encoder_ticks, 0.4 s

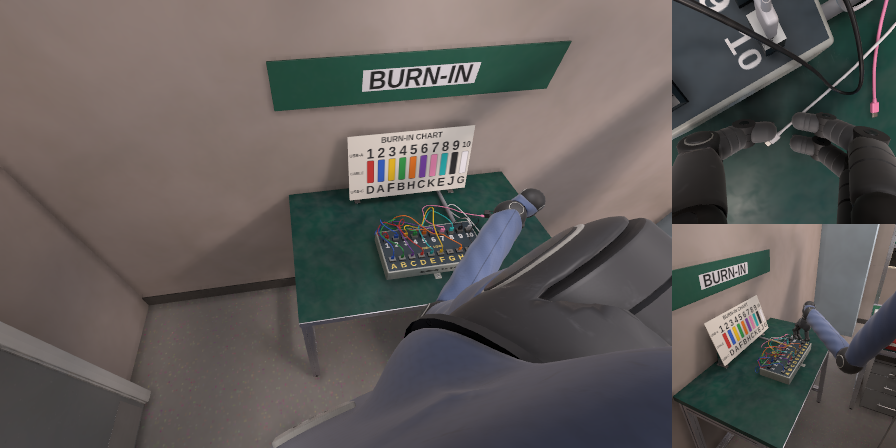R joints 13 15 73 81 18 -96 -33, 360 -928 10, 18 -2 -98, 51 -86 11, 16, tips 0 -20 159, 15 18 160, -15 18 160. Torso joints 943. Base. Head -35 50. Camera 117 -53 954, 52 -36 -77, -57 -82 0
2192,2222,2877,2972,2254,960,1677,16,0,-20,159,15,18,160,-15,18,160,943,0,0,2048,1651,2618

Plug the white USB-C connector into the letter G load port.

2195,2222,2881,2961,2251,972,1675,16,0,-20,159,15,18,160,-15,18,160,943,0,0,2048,1652,2617
